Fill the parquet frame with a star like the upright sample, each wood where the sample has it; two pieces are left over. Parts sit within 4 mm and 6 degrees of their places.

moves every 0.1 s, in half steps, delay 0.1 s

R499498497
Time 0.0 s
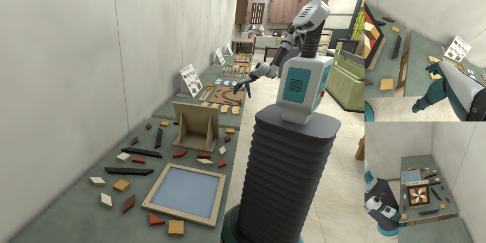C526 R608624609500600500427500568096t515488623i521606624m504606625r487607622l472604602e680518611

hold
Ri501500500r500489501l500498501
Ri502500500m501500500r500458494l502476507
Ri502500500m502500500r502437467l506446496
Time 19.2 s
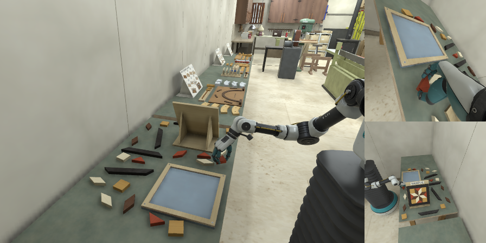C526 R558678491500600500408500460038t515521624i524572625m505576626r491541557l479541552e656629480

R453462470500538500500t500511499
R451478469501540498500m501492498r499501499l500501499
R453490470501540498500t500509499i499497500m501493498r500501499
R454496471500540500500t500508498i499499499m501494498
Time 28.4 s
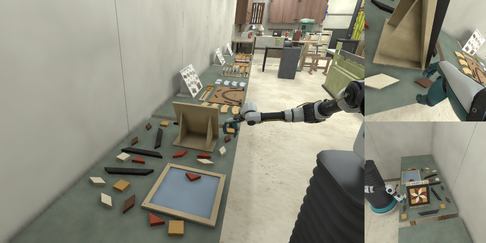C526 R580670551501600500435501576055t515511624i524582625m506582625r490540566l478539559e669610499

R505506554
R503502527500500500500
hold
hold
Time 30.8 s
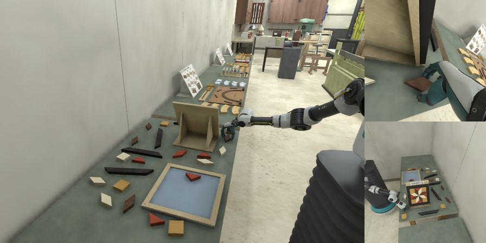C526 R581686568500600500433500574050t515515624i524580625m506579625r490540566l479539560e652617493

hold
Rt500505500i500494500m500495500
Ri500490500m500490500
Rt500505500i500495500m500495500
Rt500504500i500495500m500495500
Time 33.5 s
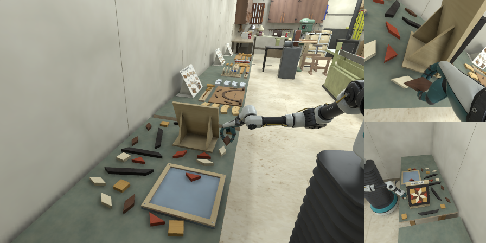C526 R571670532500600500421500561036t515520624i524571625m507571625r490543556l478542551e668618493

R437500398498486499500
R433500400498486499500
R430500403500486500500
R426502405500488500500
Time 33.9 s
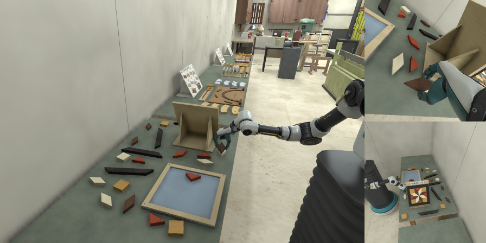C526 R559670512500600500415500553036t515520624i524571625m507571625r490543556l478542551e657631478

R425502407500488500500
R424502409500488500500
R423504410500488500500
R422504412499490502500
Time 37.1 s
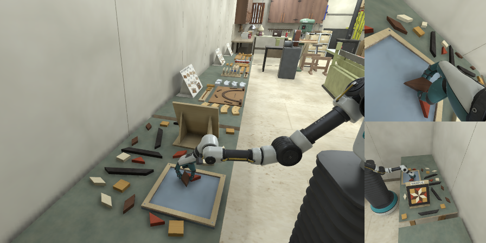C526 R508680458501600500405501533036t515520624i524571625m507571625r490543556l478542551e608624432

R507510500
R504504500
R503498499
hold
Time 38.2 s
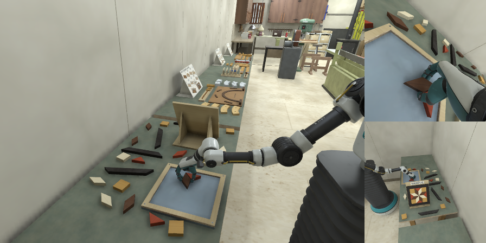C526 R509683458500600500405500533041t515517624i524573625m506573625r490543556l478542551e609624433

Rt500498500i500504500r500499505l500499504
Rr500499503l500499503
Rt500501500r500501505l500499504
Rl501499504
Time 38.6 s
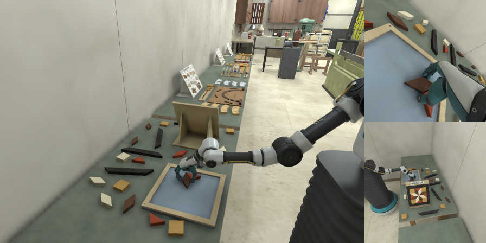C526 R509683458500600500405500533052t515513624i524580626m506580625r490541560l478540555e609624433

R501488498r500501503
R501476498r500500502
R506460501l500500501
R511444509
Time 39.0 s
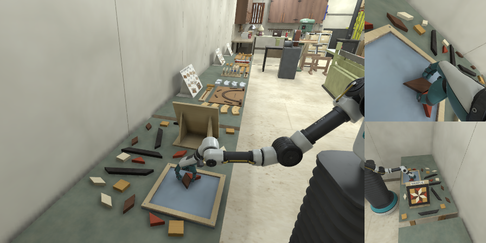C526 R509681458500600500405500533051t515514624i524580626m506580625r490541564l479539559e609625433

R527436530500504500500r500499501
R548438556500508500500
R568452577500512500500
R575468586500512500500
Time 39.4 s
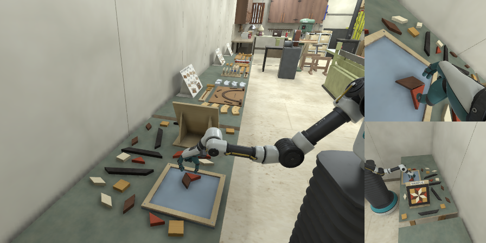C526 R512672462500600500406500534051t515514624i524580626m506580625r490541566l478539560e613628435

R577482590501514498500
R577490590501514498500
R577496590500514500500
R577500590500512500500
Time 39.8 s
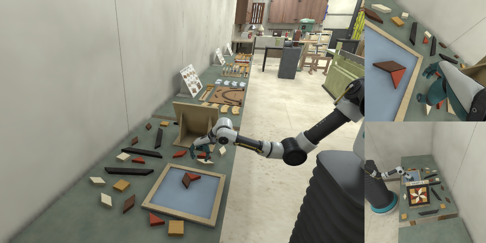C526 R526666480500600501409500542051t515514624i524580626m506580625r490540566l478539560e625634448

R577502590500514500500
R577502590500514500500
R577504590500514500500
R576504591500512500500
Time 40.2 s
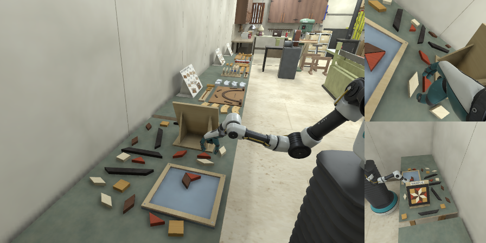C526 R541667498500600500414500551051t515514624i524580626m506580625r490540566l478539560e639635464

R576508591500514500500
R577508590500514500500
R571510581501512498500
R556508566501510498500
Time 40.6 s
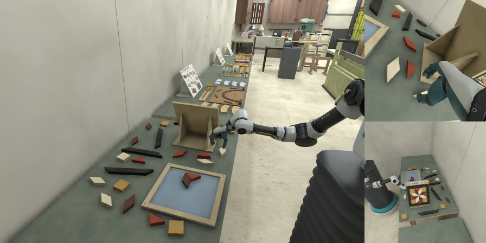C526 R556669516500600500419500558051t515514624i524580626m506580625r490540566l478539560e654629480

R536504542
R518502520500504500500
R506498506
hold
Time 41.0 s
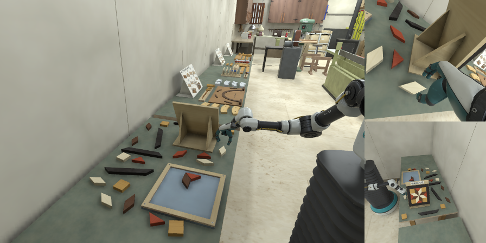C526 R566671529500600500422500563051t515514624i524580626m506580625r490540566l478539560e662624487

R501496498
hold
hold
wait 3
R498498496
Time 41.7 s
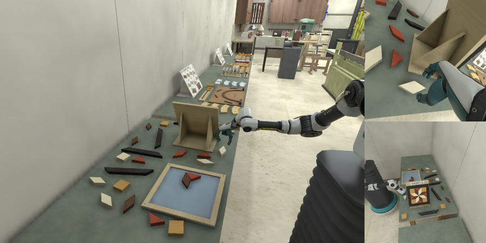C526 R566671529500600500423500563051t515514624i524580626m506580625r490540566l478539560e662623488

hold
hold
hold
R499526497
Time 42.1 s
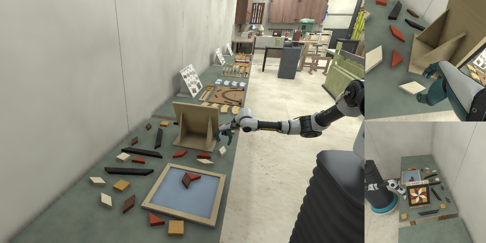C526 R566671529500600500423500563051t515514624i524580626m506580625r490540566l478539560e662624487

R500556496
R500568496
R500554496
R499532497
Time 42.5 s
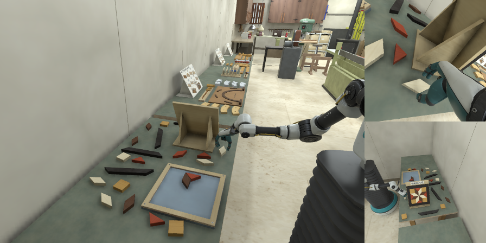C526 R566680529501600500423501563051t515514624i524580626m506580625r490540566l478539560e660627483

R501514498
R500502500
hold
hold
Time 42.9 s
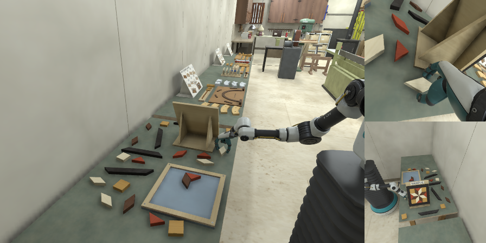C526 R566685529500600500423500563051t515514624i524580626m506580625r490540566l478539560e659629481

hold
Rt500510500i500495500m500490500
hold
R501496498499500502500t500505500i500495500m500495500
Rt500498500i500494500
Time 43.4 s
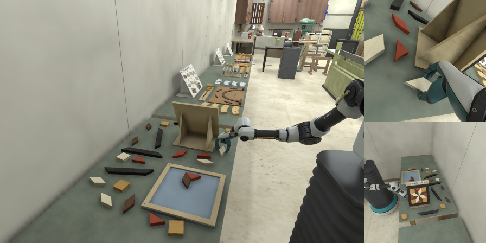C526 R566685529500600500423500563039t515520625i524576626m506573625r490540566l478539560e658629481

Rt500501500i500499500m500499500
Rt500507499i500498499m500496499r500500499l501500499
Rt501514497i499497499m500494498r500500497l501500497
Rt501515497i499494499m500493498
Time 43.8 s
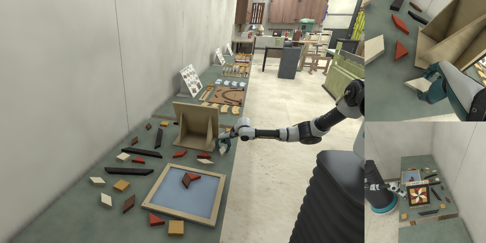C526 R566685529500600500423500563037t515520625i524573625m507572625r490540565l479539559e659629481

Rr500500497l501500497
Ri499492499m499491498r500500497l501500497
hold
Rt501514497r500500497l500500498
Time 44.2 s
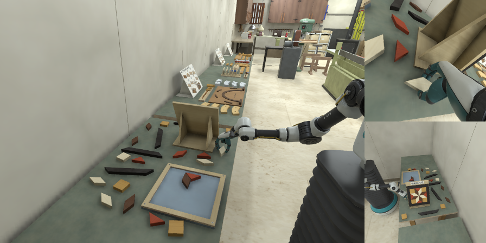C526 R566685529500600500423500563036t515521624i523572625m506572625r490540561l480539555e659629481

R499490497
R500478496i500494499m500493498r500501497l500501498
R503460495500502500500
R504442493502504501500
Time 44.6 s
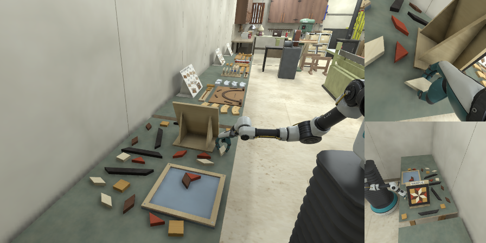C526 R566683528500600500423500564036t515521624i523572625m506572625r491540558l479539553e659629481

R514436480504512505500t500514497r499501499l500501499
R525440461509522508500
R535458449513530510500
R538474443514534511500r500501499l500501499
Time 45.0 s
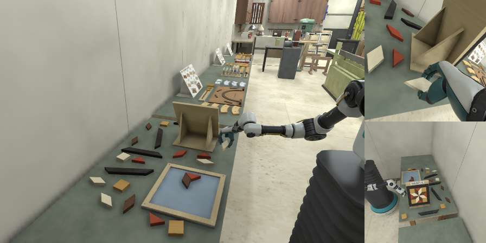C526 R569672524496600504430494571036t515521624i524572625m506572625r490541557l479541552e666626484

R536488442514534511500
R535498444514534511500
R535506444516534509500
R536510442517534507500
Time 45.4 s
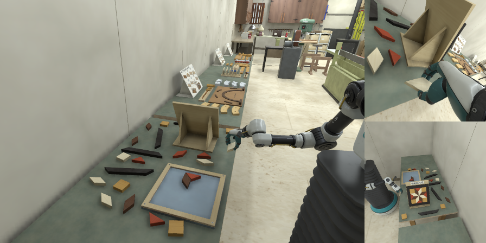C526 R576670514490598516449481584036t515521624i524572625m506572625r490542556l478542551e673633474

R531510447515532506500
R525510457513526505500
R516508472510516503500
R508504486504508500500
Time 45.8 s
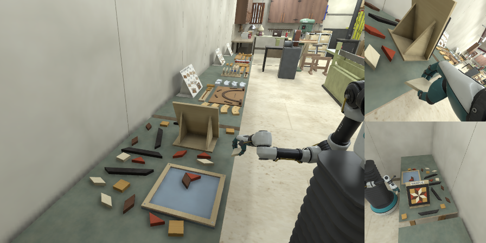C526 R583672505490596527468471590036t515521624i524572625m506572625r490542556l478542551e674641456

hold
hold
hold
hold
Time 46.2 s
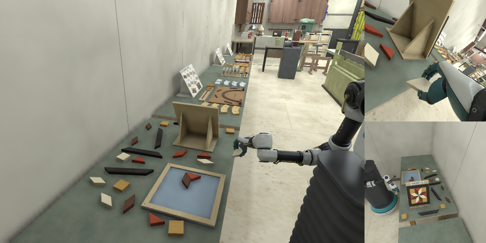C526 R583673504491595528470470591036t515521624i524572625m506572625r490542556l478542551e674642453

B502502501
B509508504
B519517509
B529527514
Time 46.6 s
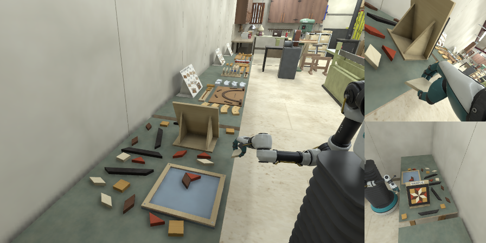C526 R582672503490595528470470590036t515521624i524572625m506572625r490542556l478542551e672642452

R489498491 B536534517
B542540520
B546543522
B547545523
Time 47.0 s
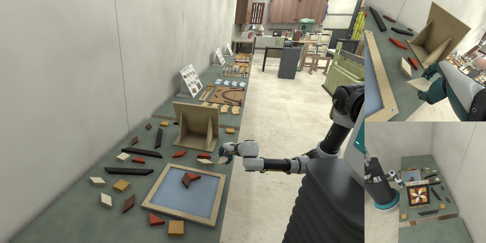C526 R556673483489595528464470589036t515521624i524572625m506572625r490542556l478542551e653643439

B545543522
B542540520
B536533517
B528526514
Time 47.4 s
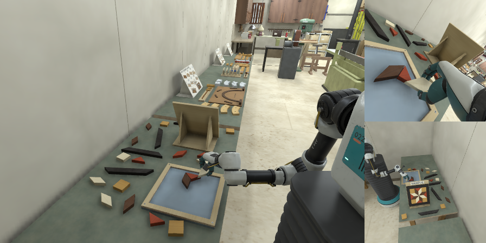C526 R530673460488595527459470586036t515521624i524572625m506572625r490542556l478542551e629642423

B519518510
B509509504
hold
hold
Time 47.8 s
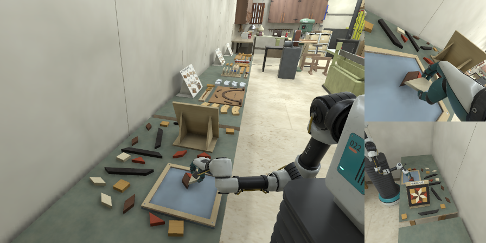C526 R521673452487595527457470585036t515521624i524572625m506572625r490542556l478542551e619642415

hold
hold
hold
hold
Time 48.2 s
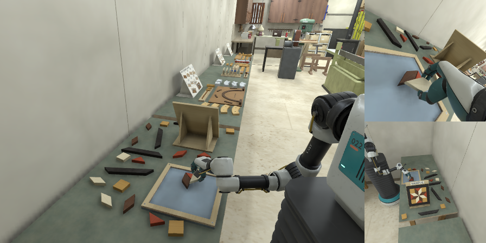C526 R522673453487595527457470585036t515521624i524572625m506572625r490542556l478542551e619642415

hold
hold
hold
hold
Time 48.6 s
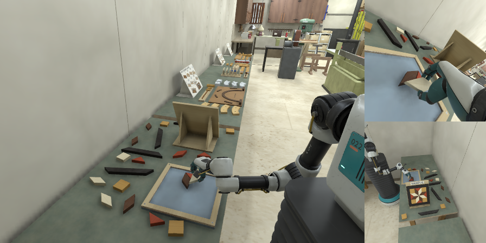C526 R521672452487595527457470585036t515521624i524572625m506572625r490542556l478542551e619642415

Rt500514497m500492497r500501499
hold
hold
R499508495
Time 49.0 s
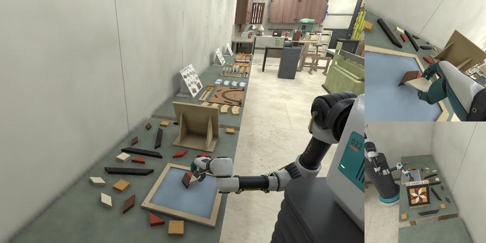C526 R522673452487595527457470585036t515521624i524572625m506572625r490543556l478542551e619642415

R497520494503498499500
R497530494
R497528498
R497524501
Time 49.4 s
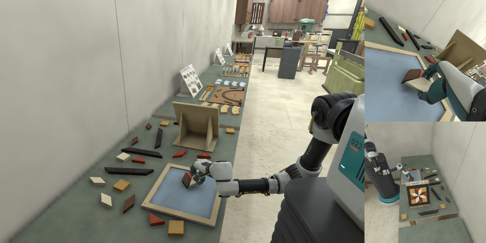C526 R521677452487595528456469585036t515521624i524572625m506572625r490543556l478542551e619643413

R496516502
R495510501
R495504501
R497500501
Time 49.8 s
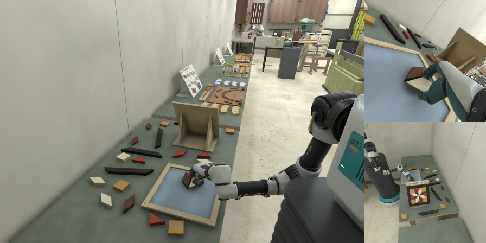C526 R520681452487595528456469584036t515521624i524572625m506572625r490543556l478542551e618643413

hold
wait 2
R499498497t500507499i500497499m500496499
Rt499500500i500499500m500499500
Rt500498500i500502500m500502500
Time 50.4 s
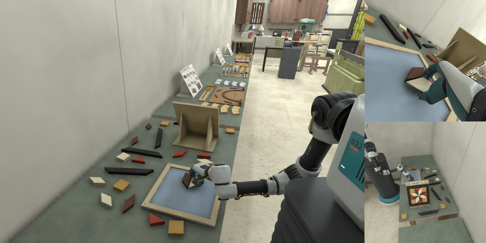C526 R520681453487595528456469584036t515521624i524572625m506572625r490543556l478542551e618643413

Rt500496500i500505500m500504500
Rm500504500
Rr500499501l500500501
Rr500498504l500499504
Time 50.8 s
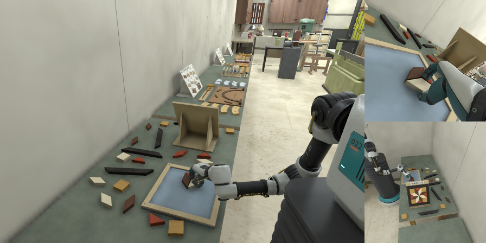C526 R520681452487595528456469584044t514517624i524576625m507576625r490543556l478542551e618643413

Rr500497505l501497504
Rt501500500r500499506l501498505
R500496500l500500503
R498496503r500499503l500500503
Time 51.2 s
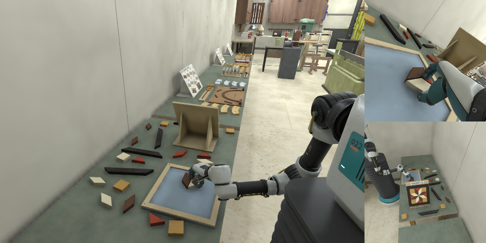C526 R520681452487595528456469584046t514517624i524577625m507577625r490540561l479539555e618643413

R496496507r500500502
R495494504r500500502l500500502
R497486501r500500502
R501478498r500500502
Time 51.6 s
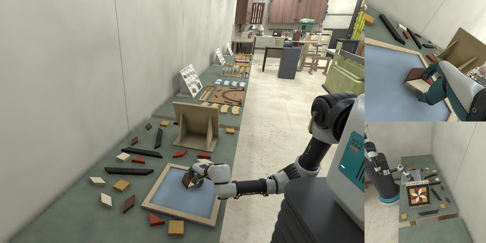C526 R520681454487595528456469585046t515517624i524577625m507577625r490540564l478539558e617643414

R501470498
R506462510498504499500
R510456531495508497500
R518456560489516496500
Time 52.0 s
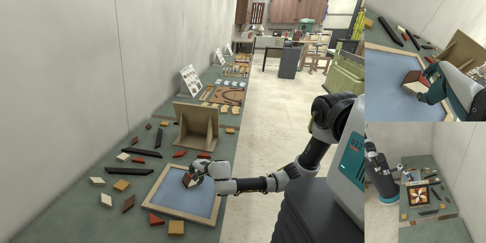C526 R520676454487595527457470585046t515517624i524577625m507577625r490540566l478540559e617642416

R525464587483524493500
R533476605481528493500
R535488614481530493500
R536498612478530494500
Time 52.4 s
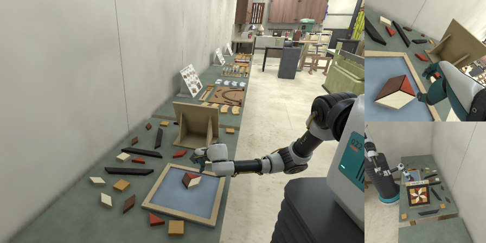C526 R525669470494598519468480593046t515517624i524577625m507577625r490540566l478540559e617633436

R536504612477532496500
R533508601480528498500
R527508581485522498500
R518504552489516498500
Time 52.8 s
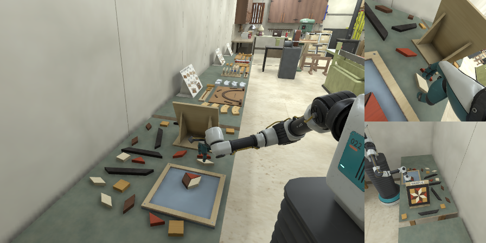C526 R532671491499600505488495599046t515517624i524577625m507577625r490540566l478540559e617614457

R510500527
R505498508
R502498501
R499498497500500500500
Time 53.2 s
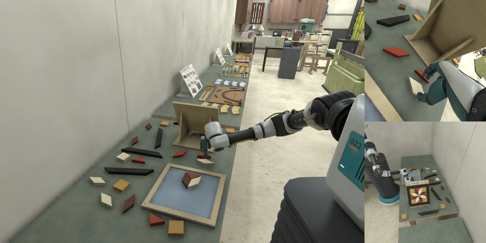C526 R534672499500600500495500600046t515517624i524577625m507577625r490540566l478540559e616608461

hold
R499496497
hold
hold
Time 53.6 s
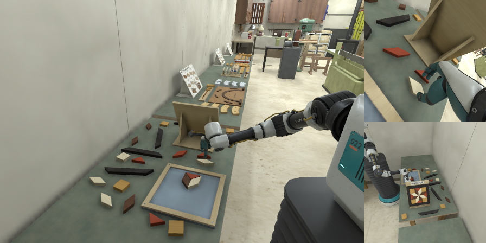C526 R534672499500600500495500600046t515517624i524577625m507577625r490540566l478540559e616608461

R500526500t500497500i500502500m500503500
R500556500
R499568497t500498500
R499554497
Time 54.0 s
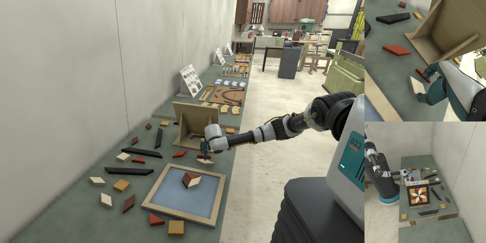C526 R535675499500600500495500600048t515515624i524578625m507578625r490540566l478540559e615614457

R499534497
R500516496
hold
R501498498
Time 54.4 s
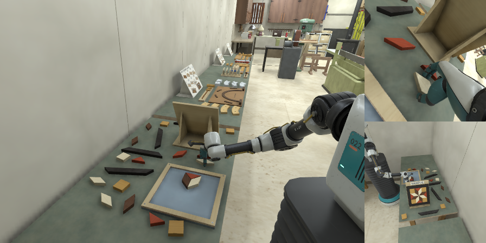C526 R534685499500600500495500600050t515514624i524579625m507580625r490540566l478540559e613621451

hold
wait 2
Rt500506500i500495500m500495500
hold
Ri500495500m500495500
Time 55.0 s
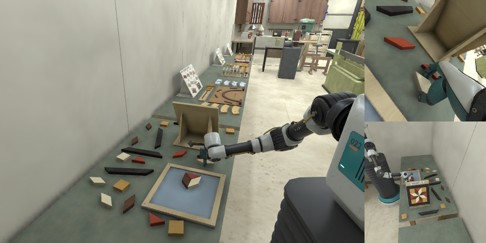C526 R534686499500600500495500600045t515517624i524577625m507577625r490540566l478540559e613621451

Rt500504500i500495500m500495500
Rt500504500i500495500m500495500
Rt500501500i500499500m500499500
Rt500506499i499498500m500498499r500500499
Rt501512497i499496499m500496498r500500497l501500498
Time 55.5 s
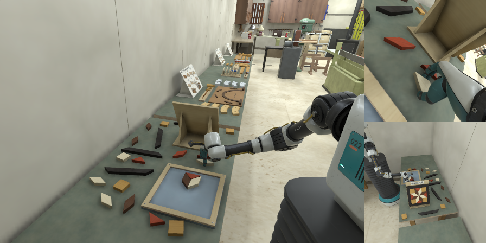C526 R534686499500600500495500600038t515520625i524572626m507572626r490540566l478540559e613621451

Rt501515497i499494499m499494498
Rt501513497r500500497l501501497
Rt501514497i499491498m500492498r500500497
Rm500492498r500500497l500500498
